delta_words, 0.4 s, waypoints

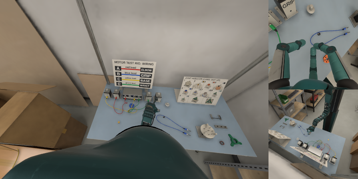R 194 767 321, 53 83 17, 30 0 -95, 17, tips 0 -34 153, 8 5 153, -6 3 151. Base. Camera 912, 0 81 59, 100 0 0

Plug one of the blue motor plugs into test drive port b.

R right 128 up 6 near 59 cw 28 close 3t500501499i497498499m501499499
